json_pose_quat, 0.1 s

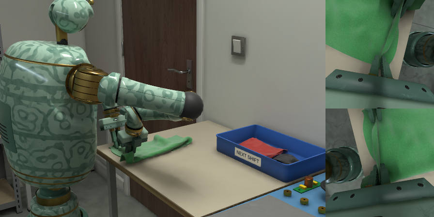R 305 -38 818, 1 33 -94, 100 0 1, 8. L 323 95 817, 0 -34 -94, -100 0 -1, 8. Base. Camera -459 -1491 1491, 51 81 -28, 84 -54 -2
{"right": {"position": [0.305, -0.038, 0.818], "rotation": [0.117, -0.696, -0.697, -0.123], "gripper": 0.008}, "left": {"position": [0.323, 0.095, 0.817], "rotation": [0.120, 0.696, -0.698, 0.124], "gripper": 0.008}, "base": [0.000, 0.000, 0.000]}

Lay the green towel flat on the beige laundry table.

{"right": {"position": [0.308, -0.038, 0.820], "rotation": [0.116, -0.697, -0.697, -0.121], "gripper": 0.007}, "left": {"position": [0.326, 0.096, 0.820], "rotation": [0.117, 0.695, -0.698, 0.125], "gripper": 0.007}}
